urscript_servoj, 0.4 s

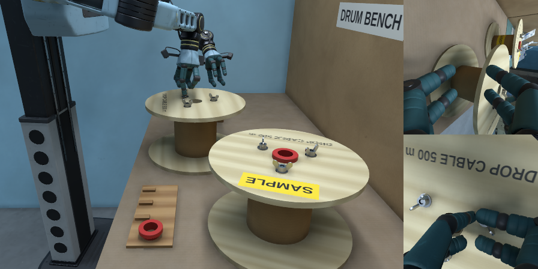R joints 76 15 -95 90 -103 99 143, 418 -60 1008, -8 -29 -95, -40 88 -24, 0, tips 1 1 132, 19 13 105, -19 12 106, -19 -12 106. L joints 64 60 -95 92 -36 28 -92, 521 151 1004, 32 -78 -54, 10 -54 84, 38, tips 19 27 131, 19 -27 131, -19 -27 131, -19 27 131. Torso joints 851. Base. Camera 571 -1084 1299, -9 91 -40, 100 10 0
servoj([1.3283, 0.2655, -1.6615, 1.5716, -1.8053, 1.7252, 2.5005]) # right
rq_move(255) # right
set_thumb([0.001, 0.001, 0.132]) # right
set_index([0.019, 0.013, 0.105]) # right
set_middle([-0.019, 0.012, 0.106]) # right
set_ring([-0.019, -0.012, 0.106]) # right
servoj([1.1183, 1.0467, -1.6532, 1.6075, -0.6275, 0.4895, -1.6000]) # left
rq_move(169) # left
set_thumb([0.019, 0.027, 0.131]) # left
set_index([0.019, -0.027, 0.131]) # left
set_middle([-0.019, -0.027, 0.131]) # left
set_ring([-0.019, 0.027, 0.131]) # left
set_torso([0.851])
set_base([0.000, 0.000, 0.0000])

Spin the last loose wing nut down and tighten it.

servoj([1.3139, 0.1412, -1.6578, 1.4895, -1.7968, 1.7409, 2.5426]) # right
set_thumb([0.000, -0.002, 0.133]) # right
set_index([0.019, 0.013, 0.106]) # right
set_middle([-0.019, 0.013, 0.106]) # right
set_ring([-0.019, -0.013, 0.106]) # right
servoj([1.1165, 1.0466, -1.6513, 1.6043, -0.6252, 0.4924, -1.6027]) # left
rq_move(168) # left
set_thumb([0.019, 0.028, 0.131]) # left
set_index([0.019, -0.028, 0.131]) # left
set_middle([-0.019, -0.028, 0.130]) # left
set_base([0.000, 0.000, 0.0001])
